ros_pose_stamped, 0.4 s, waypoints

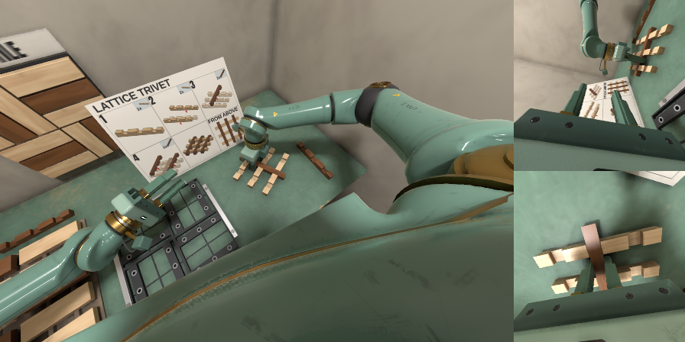R 441 -177 17, 1 0 -100, 58 -81 0, 19. L 387 72 179, 42 -91 0, 0 0 -100, 46. Base. Camera 116 -29 568, 45 -22 -86, -43 -90 0
right_pose: {position: {x: 0.4414, y: -0.1774, z: 0.0171}, orientation: {x: 0.952, y: 0.307, z: 0.003, w: 0.001}}
right_gripper: {position: 0.0191}
left_pose: {position: {x: 0.3869, y: 0.0724, z: 0.1793}, orientation: {x: -0.154, y: 0.689, z: -0.692, w: 0.153}}
left_gripper: {position: 0.0460}
base: {forward: 0.0000, left: 0.0000, turn_left: 0.000}

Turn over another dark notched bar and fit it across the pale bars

right_pose: {position: {x: 0.4408, y: -0.1776, z: 0.0161}, orientation: {x: 0.952, y: 0.307, z: -0.004, w: -0.002}}
right_gripper: {position: 0.0321}
left_pose: {position: {x: 0.3866, y: 0.0715, z: 0.1789}, orientation: {x: -0.153, y: 0.688, z: -0.692, w: 0.153}}
base: {forward: 0.0003, left: 0.0003, turn_left: -0.001}
